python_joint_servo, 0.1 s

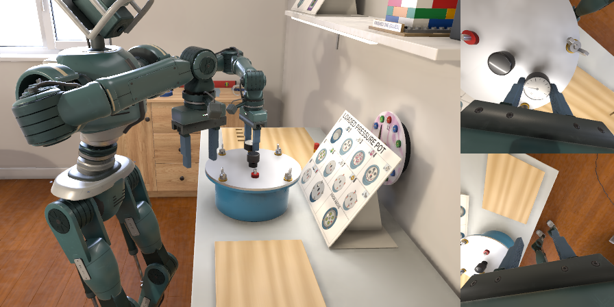R joints 103 46 -85 102 -77 102 88, 444 -202 294, 0 0 -100, -51 -86 0, 58. L joints 94 51 -94 110 -88 88 -77, 431 209 176, 0 0 -100, -69 72 0, 49. Torso joints 466. Base. Camera 787 -902 635, -33 86 -39, 93 37 1
right.servo_j([1.804, 0.809, -1.486, 1.786, -1.351, 1.781, 1.539])
right.gripper.move(0.058)
left.servo_j([1.644, 0.885, -1.649, 1.926, -1.539, 1.535, -1.336])
left.gripper.move(0.049)
torso.move(0.466)
base.move(0.000, 0.000, 0.000)

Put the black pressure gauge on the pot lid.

right.servo_j([1.807, 0.809, -1.484, 1.785, -1.349, 1.784, 1.539])
left.servo_j([1.656, 0.881, -1.665, 1.930, -1.527, 1.527, -1.801])
left.gripper.move(0.043)
torso.move(0.464)
